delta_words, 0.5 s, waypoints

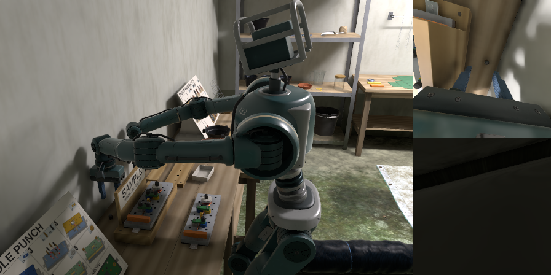R -323 742 1314, 1 100 1, 19 -1 98, 32. L -367 677 1026, 0 100 -1, -98 0 18, 48. Base. Camera 781, -1 40 92, 100 2 0

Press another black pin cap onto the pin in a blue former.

R left 1 down 16 near 2 tipaway 0 L right 0
